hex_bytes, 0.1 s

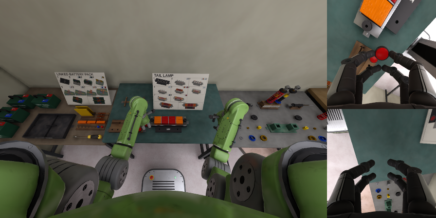R 363 696 331, 7 99 14, 5 -14 99, 28, tips 18 -22 146, 18 21 146, -18 22 147, -18 -22 146. L -132 723 331, -2 100 -1, 53 0 -85, 29, tips 18 23 146, 18 -22 146, -18 -7 141, -18 9 142. Base. Head 0 57. Camera 821, 0 84 54, 100 0 0

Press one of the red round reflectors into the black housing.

800800800800800800C7880080080080080080080080080080080080090D8F280480D7F969AE3B800800800800800800800800800800800800800800800800800
